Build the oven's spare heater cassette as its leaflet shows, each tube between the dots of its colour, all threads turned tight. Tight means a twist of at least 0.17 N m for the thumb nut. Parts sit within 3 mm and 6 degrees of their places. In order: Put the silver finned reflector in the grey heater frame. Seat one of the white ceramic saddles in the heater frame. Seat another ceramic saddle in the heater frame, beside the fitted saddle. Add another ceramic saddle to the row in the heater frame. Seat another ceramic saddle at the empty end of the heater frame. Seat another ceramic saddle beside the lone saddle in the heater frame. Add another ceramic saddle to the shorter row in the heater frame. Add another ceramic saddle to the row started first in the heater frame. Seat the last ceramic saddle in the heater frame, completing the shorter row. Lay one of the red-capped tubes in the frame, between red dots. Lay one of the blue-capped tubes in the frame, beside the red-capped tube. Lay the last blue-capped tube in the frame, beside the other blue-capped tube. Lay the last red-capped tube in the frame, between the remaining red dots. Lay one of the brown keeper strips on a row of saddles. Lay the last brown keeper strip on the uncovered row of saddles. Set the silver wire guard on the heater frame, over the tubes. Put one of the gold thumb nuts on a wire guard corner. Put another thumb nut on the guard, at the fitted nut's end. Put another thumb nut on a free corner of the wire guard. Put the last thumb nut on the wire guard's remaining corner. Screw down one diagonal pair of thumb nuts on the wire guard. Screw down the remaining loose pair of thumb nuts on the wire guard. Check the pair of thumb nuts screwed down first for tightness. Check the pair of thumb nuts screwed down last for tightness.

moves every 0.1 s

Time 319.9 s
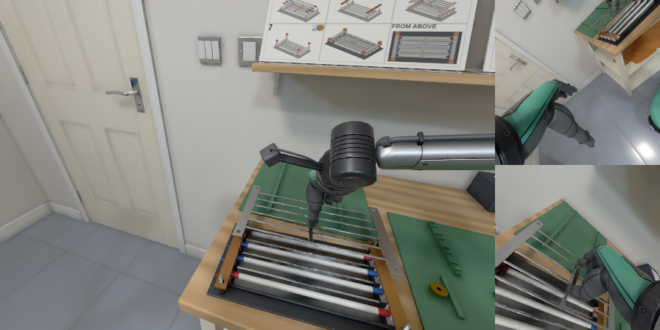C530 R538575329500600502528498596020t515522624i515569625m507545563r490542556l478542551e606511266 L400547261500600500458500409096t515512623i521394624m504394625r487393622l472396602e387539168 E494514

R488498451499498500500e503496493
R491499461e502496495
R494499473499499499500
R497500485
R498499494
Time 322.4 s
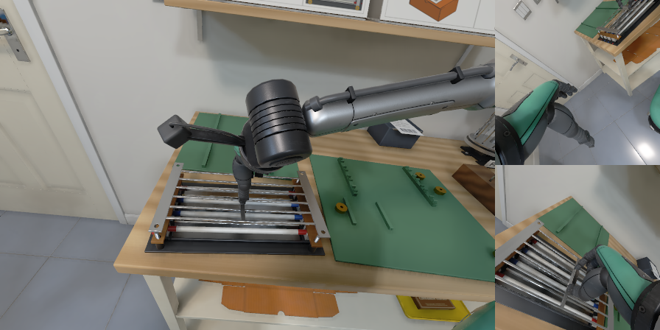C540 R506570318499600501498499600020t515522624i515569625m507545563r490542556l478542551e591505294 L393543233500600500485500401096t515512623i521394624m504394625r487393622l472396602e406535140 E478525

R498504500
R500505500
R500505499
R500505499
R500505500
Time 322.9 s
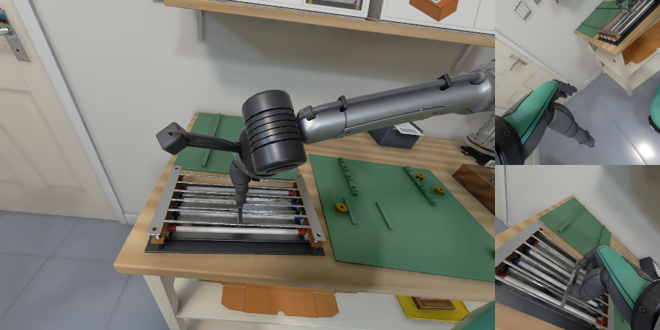C540 R505573318499600501498499600020t515522624i515569625m507545563r490542556l478542551e590506295 L393543233500600500485500401096t515512623i521394624m504394625r487393622l472396602e406535140 E478525

R500504500
R500504500
R501505500
R501504500
R500502499
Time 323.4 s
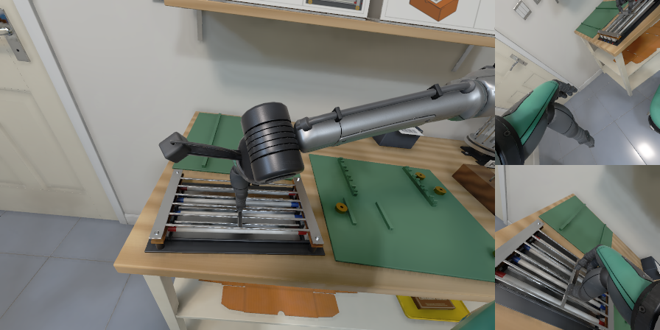C540 R505576318499600501498499600020t515522624i515569625m507545563r490542556l478542551e590507296 L393543233500600500485500401096t515512623i521394624m504394625r487393622l472396602e406535140 E478525

hold
R500499500
hold
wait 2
R500501500
R500504499501500500500t501508499i501492498r500501500
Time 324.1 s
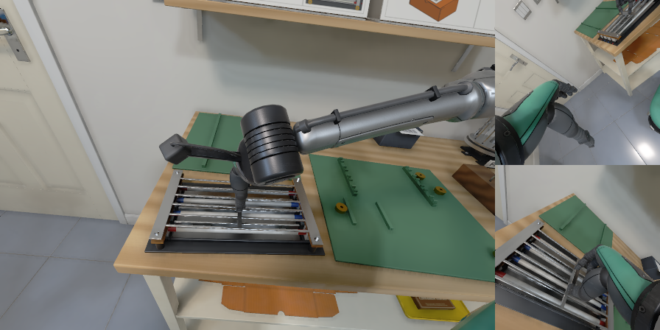C540 R505577318499600501498499600020t515522624i515569625m507545563r490542556l478542551e590507296 L393543233500600500485500401096t515512623i521394624m504394625r487393622l472396602e406535140 E478525

Rt500503500i500497500
Rt500499500i500501500r500499500
Rt500499500i500502500r500499500
R501500500t500498500i500502500
Rt500498500i500502500
Rt500495500i500506500m500499502r500500501l500499501
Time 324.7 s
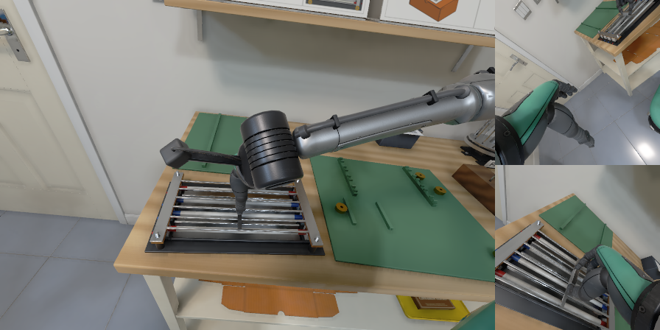C540 R505577318499600502498498600024t515520625i515571626m507545563r490542556l478542551e589507296 L393543233500600500485500401096t515512623i521394624m504394625r487393622l472396602e406535140 E478525

Ri500507500m500499505r500498503l500499503
Rm500499506r500499506
Rm500500506r500499504l501499506
Rm500500506r500500503l501500504
Rm500500505r500500502l500500503
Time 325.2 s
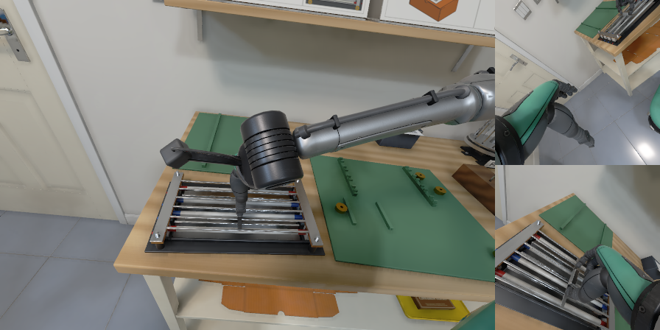C540 R505577318499600502498498600031t515516625i515578626m507544570r490540561l478540556e589507296 L393543233500600500485500401096t515512623i521394624m504394625r487393622l472396602e406535140 E478525

Rr500500502l500500502
Rm499499502r500500502
Rr500500502
Rm500500501r500500502l501500501
Rr500500502
R500499500l500499501
R500495500l500499501
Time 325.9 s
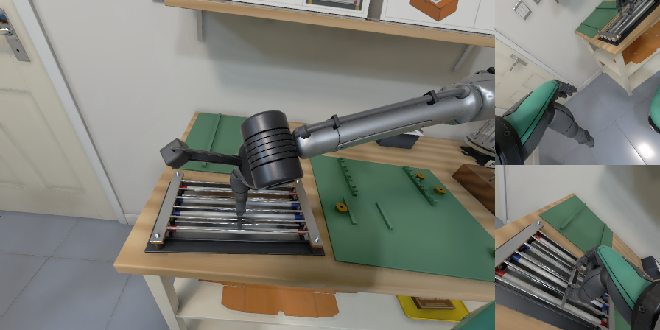C540 R505577318499600502498498600031t515515625i515578626m506544574r490540566l479539559e589507296 L393543233500600500485500401096t515512623i521394624m504394625r487393622l472396602e406535140 E478525

R500491500
R500490500e501495497
R500491500e500494497
R500494500
hold
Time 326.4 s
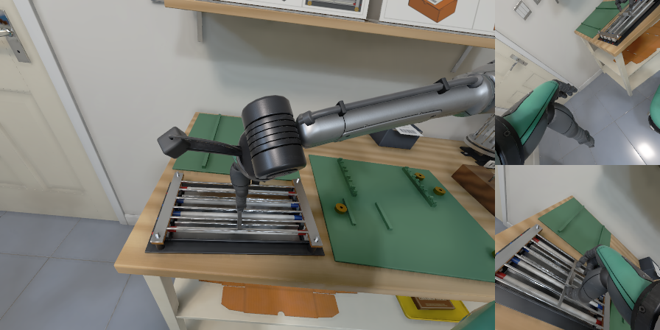C540 R505574318499600502498498600031t515515625i515578626m506544574r490540566l478539560e590506295 L393543233500600500485500401096t515512623i521394624m504394625r487393622l472396602e406535140 E478525

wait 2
Ri500501500
Rt500494501i502508501m499501511
Rt500484501i504516501m498513534
Rt500477500i505524499m499543548
Rt501478498i506517499m501558539
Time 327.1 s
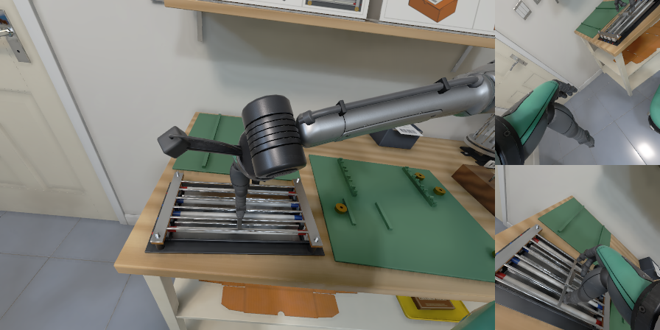C540 R505574318499600502498498600070t515497625i519598626m504566617r490540566l478539560e590506295 L393543233500600500485500401096t515512623i521394624m504394625r487393622l472396602e406535140 E478525

Ri505512497m502544518
Rm501527502
Ri502503499m500511499
hold
hold
hold
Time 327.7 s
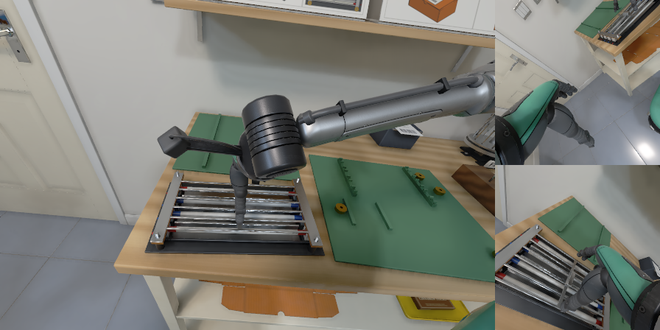C540 R505574318499600502498498600096t516488623i524606624m506606625r490540566l478539560e590506295 L393543233500600500485500401096t515512623i521394624m504394625r487393622l472396602e406535140 E478525

hold
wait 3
R512499502t499508502i500494501m500498500
R525499505t499514502i500488501m500492500e528520489
R541500508500501500500t499517501i500485501m500488500e544534480
R551500510t500513500i500488500m500488500
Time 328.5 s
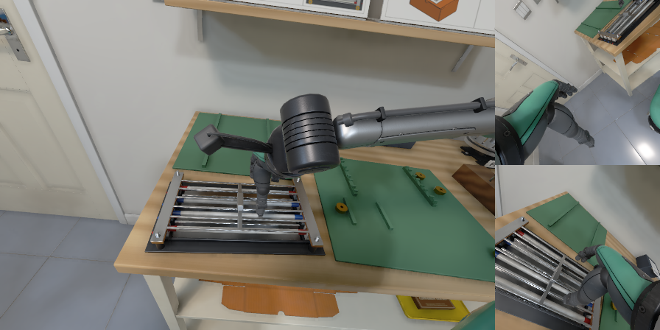C540 R515573320499600502498498600082t515500625i524594625m506599625r490540566l478539560e601513290 L393543233500600500485500401096t515512623i521394624m504394625r487393622l472396602e406535140 E478525

R555499511499501500500t500510500i500488500m500488500
R555499512t500511500i500488500m500488500
R556499513t500515500i500488500m500488500
R556500511500501499500i500489500m500488500
R557501509500502499500t500503500i500495500m500488500
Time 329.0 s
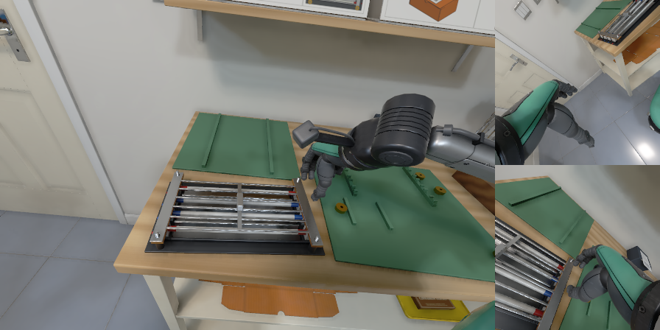C540 R546573326499600501500499600042t515520624i524575625m506579625r490540566l478539560e622537266 L393543233500600500485500401096t515512623i521394624m504394625r487393622l472396602e406535140 E478525

R557500510t500502500i500496500m500495500
R557500511500501500500t500501500m500495500
R556500512500501500500t500503500i500497500m500500499l500500499e502528462
R556500512t500501500i500499500m500498500l501500500e499523469
R556499512500501499500t500503500i500498500e498518475
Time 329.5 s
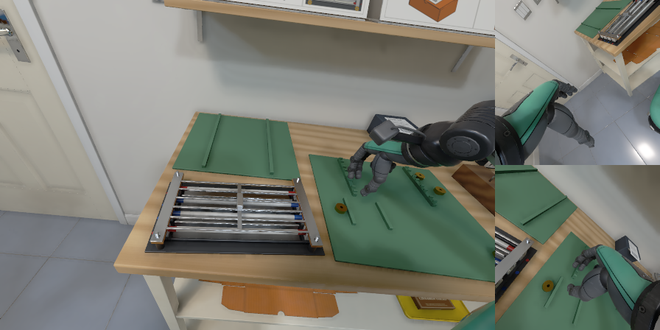C540 R576573332499600501502499600036t515521625i524572625m506573625r490540566l479539559e625554245 L393543233500600500485500401096t515512623i521394624m504394625r487393622l472396602e406535140 E478525

R556500511t500501500i500501500e498513480
R555499511500501500500t500500499e498509485
R556500512500502500500t500499500e498506491
R556498512e499503494
R556500512e500500497
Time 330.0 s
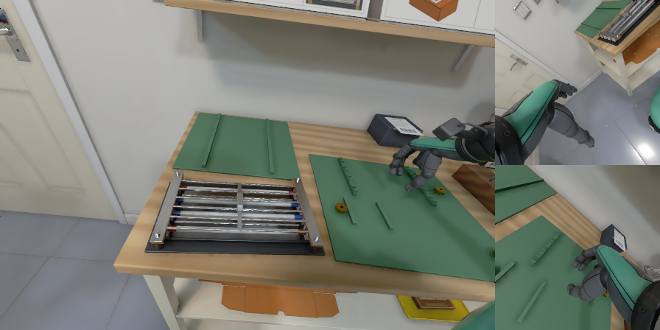C540 R605573337499600501504499600036t515521624i524572625m506573625r490540566l479539560e624558237 L393543233500600500485500401096t515512623i521394624m504394625r487393622l472396602e406535140 E478525

R556500512500501499500e500500501
R556499512e500499506
R556499511e501496508
R555501511500501500500e502493510
R550503511500502500500e502492511
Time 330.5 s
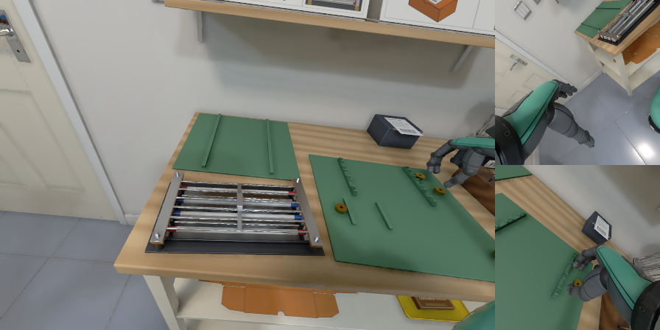C540 R634574342498600500505500600036t515521624i524572625m506573625r490540566l479539560e625557241 L393543233500600500485500401096t515512623i521394624m504394625r487393622l472396602e406535140 E478525

R534511508e500498506
R517517504501502499500
R505513501
R501506500
hold
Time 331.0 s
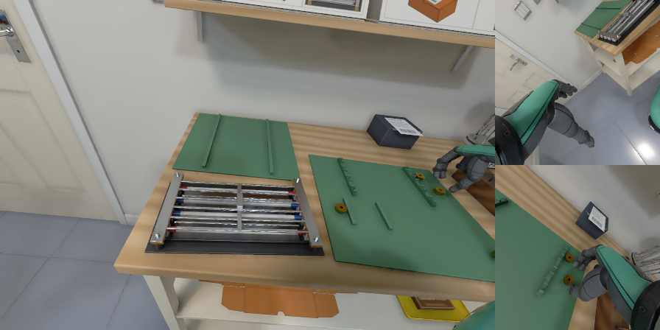C540 R641579344499600501507499600036t515521624i524572625m506573625r490540566l479539560e625557242 L393543233500600500485500401096t515512623i521394624m504394625r487393622l472396602e406535140 E478525

hold
hold
R500507500500501499500
R500513500
R499517500
R499514500
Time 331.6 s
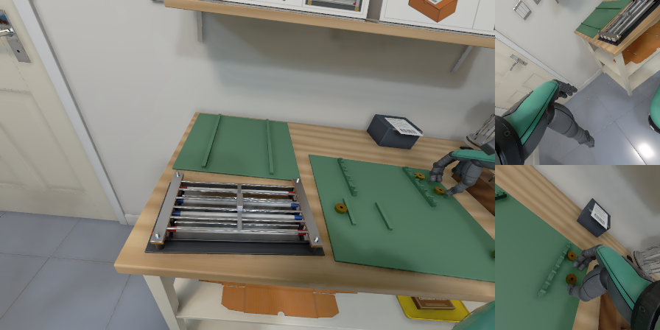C540 R641584344500600501508499600036t515521624i524572625m506573625r490540566l479539560e624557241 L393543233500600500485500401096t515512623i521394624m504394625r487393622l472396602e406535140 E478525

R500509500
hold
hold
Rt500503500i500497500m500497500
R500500500t500506500i500495500m500495500
Ri500495500
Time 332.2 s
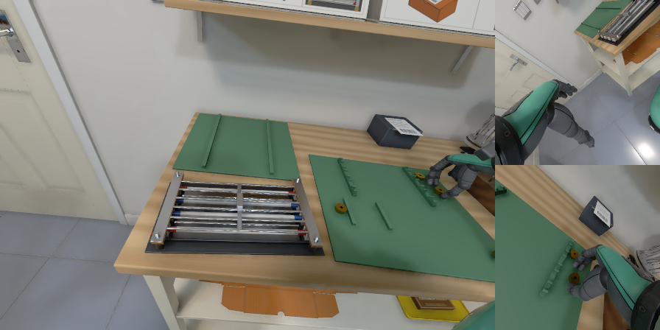C540 R641586344500600501508499600032t515523625i524570625m506570625r490540566l479539560e624558240 L393543233500600500485500401096t515512623i521394624m504394625r487393622l472396602e406535140 E478525

Rt500505500i500495500m500495500
Rt500505500i500495500m500495500
Rt500505500i500495500m500495500
Rt500505500i500495500m500495500
Rt500499500i500494500m501500500
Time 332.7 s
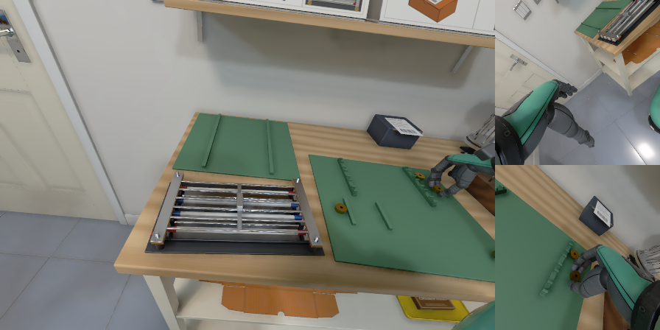C540 R641586344500600501508499600020t515529625i524563626m506564626r490540566l479539560e624558240 L393543233500600500485500401096t515512623i521394624m504394625r487393622l472396602e406535140 E478525

Rt500504499i500498499m500498499
Rt501509497i499497498m500497498r500500498l500500498
Rt501513496m500496498r500500497l500500497
Rt501510497m500497499
R500498499t501508498i499496499m500496499r500500497l501500497
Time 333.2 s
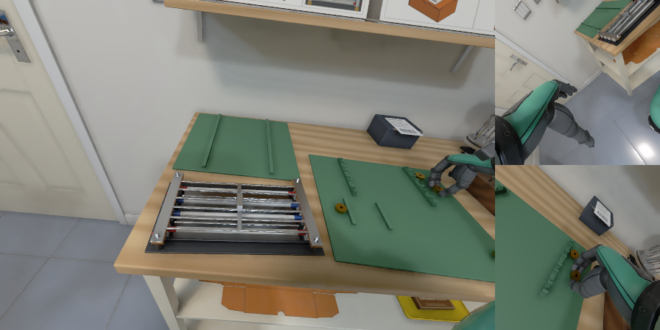C540 R641586344500600501508499600018t515531624i524563625m506564625r490540563l479539557e624558240 L393543233500600500485500401096t515512623i521394624m504394625r487393622l472396602e406535140 E478525

R500488499i499495499m500495498r500500497
R498478499l501501498e501497505
R490469499r500500497l500500498e501497506
R479468499t501509498l500500498e501496505
R464478498r500501497l500500498e500499502
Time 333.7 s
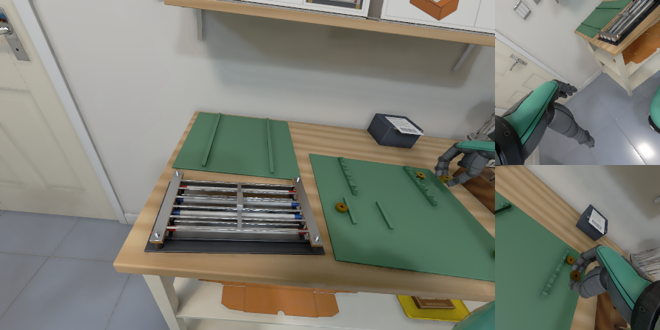C540 R637575343500600501508499600018t515530624i524563625m507564625r490540559l479539554e625556241 L393543233500600500485500401096t515512623i521394624m504394625r487393622l472396602e406535140 E478525

R452492496t501510498l500501498
R447500495t501511497i499495498m500494498r500501498
R445501496t501512497i499494498r500501498l500501499e500500500
R445500497l500501499e500499504
R445500496500500500500i499495499m499494498r499501499e501496506
